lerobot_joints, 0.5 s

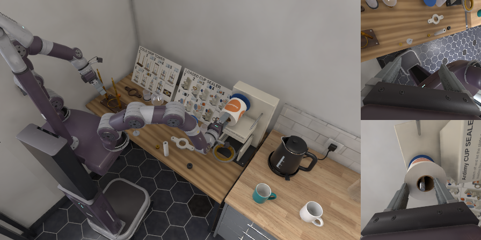R joints 67 56 17 85 -57 -78 -72, 441 -630 349, 98 -21 1, 1 0 -100, 62. L joints -13 -10 4 139 36 43 129, 276 46 438, 7 -43 -90, -62 -73 30, 94. Torso joints 917. Base. Camera -413 -777 1352, 57 28 -77, 44 -90 -1
{"right_j1.pos": 67.2, "right_j2.pos": 55.7, "right_j3.pos": 16.7, "right_j4.pos": 85.4, "right_j5.pos": -57.0, "right_j6.pos": -77.8, "right_j7.pos": -71.6, "right_grip.pos": 66, "left_j1.pos": -12.7, "left_j2.pos": -10.2, "left_j3.pos": 3.7, "left_j4.pos": 139.5, "left_j5.pos": 36.3, "left_j6.pos": 43.2, "left_j7.pos": 129.4, "left_grip.pos": 100, "t1.pos": 917.0, "forward.pos": 0.0, "left.pos": 0.0, "turn_left.pos": 0.0}

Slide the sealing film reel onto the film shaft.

{"right_j1.pos": 64.3, "right_j2.pos": 57.6, "right_j3.pos": 15.1, "right_j4.pos": 81.9, "right_j5.pos": -54.9, "right_j6.pos": -74.3, "right_j7.pos": -69.6, "right_grip.pos": 66, "left_j1.pos": -12.9, "left_j2.pos": -9.8, "left_j3.pos": 3.7, "left_j4.pos": 139.2, "left_j5.pos": 36.2, "left_j6.pos": 43.2, "left_j7.pos": 129.6, "left_grip.pos": 100, "t1.pos": 916.7, "forward.pos": 0.2, "left.pos": -0.1, "turn_left.pos": 0.0}
